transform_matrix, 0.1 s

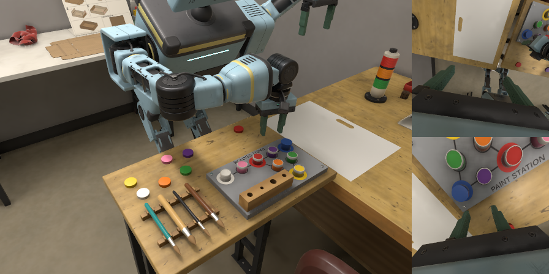R 459 47 59, 1 -1 -100, -34 -94 1, 48. L 366 285 316, 0 0 -100, 0 -100 0, 110. Base. Camera 989 -564 610, -67 45 -59, 56 83 0
right matrix: 0.941 -0.338 0.006 0.459 -0.338 -0.941 -0.008 0.047 0.008 0.005 -1.000 0.059; gripper: 0.048
left matrix: 1.000 0.001 0.001 0.366 0.001 -1.000 -0.001 0.285 0.001 0.001 -1.000 0.316; gripper: 0.110
base: 0.000 0.000 0.000

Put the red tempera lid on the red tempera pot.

right matrix: 0.941 -0.338 0.003 0.407 -0.338 -0.941 -0.009 0.034 0.006 0.008 -1.000 0.048
left matrix: 1.000 0.002 0.001 0.367 0.002 -1.000 -0.001 0.285 0.001 0.001 -1.000 0.316
